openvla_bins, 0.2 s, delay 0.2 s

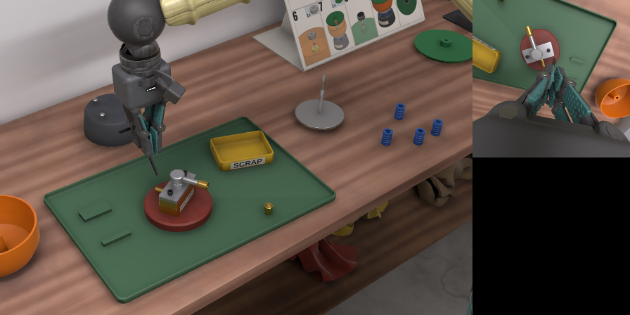R -150 -29 1278, 0 79 62, -82 35 -45, 4. Camera 957, 3 -77 -63

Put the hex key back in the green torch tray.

111 145 136 91 144 109 0
